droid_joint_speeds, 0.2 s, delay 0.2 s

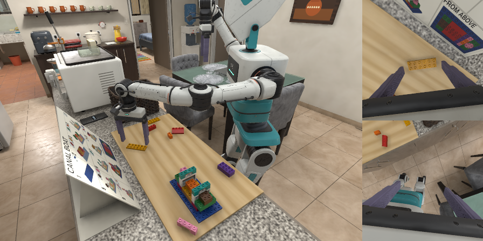R joints 150 36 -99 109 -36 100 -106, 275 -131 333, 0 0 -100, 0 -100 0, 128. L joints 90 22 -87 42 87 -93 95, 634 254 56, 0 0 -100, 96 -26 0, 110. Torso joints 394. Base. Camera 417 982 601, 0 -85 -52, -100 2 -3

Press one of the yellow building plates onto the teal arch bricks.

[0.00, -0.01, 0.00, -0.01, 0.00, 0.00, 0.00, 0.00, -0.11, 0.02, 0.01, 0.04, -0.04, 0.09, 0.02, 0.14, 0.000, 0.000, 0.000, 0.00]
